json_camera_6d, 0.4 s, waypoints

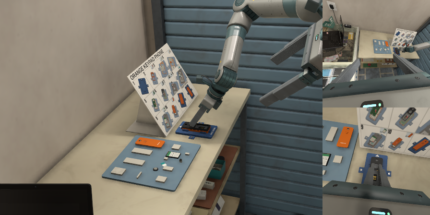R 137 61 1753, -44 68 59, 39 -45 80, 14. L 256 -66 953, -50 40 77, 34 -73 60, 128. Base. Camera 1757, -8 -89 -46
{"right": {"position": [0.137, 0.061, 1.753], "rotation": [-0.811, -0.581, 0.069, 0.390, -0.449, 0.804], "gripper": 0.014}, "left": {"position": [0.256, -0.066, 0.953], "rotation": [-0.798, -0.557, -0.231, 0.335, -0.728, 0.598], "gripper": 0.128}, "base": [0.000, 0.000, 0.000]}

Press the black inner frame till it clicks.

{"right": {"position": [0.139, 0.072, 1.758], "rotation": [-0.812, -0.579, 0.069, 0.389, -0.450, 0.804], "gripper": 0.014}, "left": {"position": [0.257, -0.066, 0.952], "rotation": [-0.797, -0.557, -0.231, 0.335, -0.728, 0.598], "gripper": 0.128}, "base": [0.000, 0.000, 0.000]}
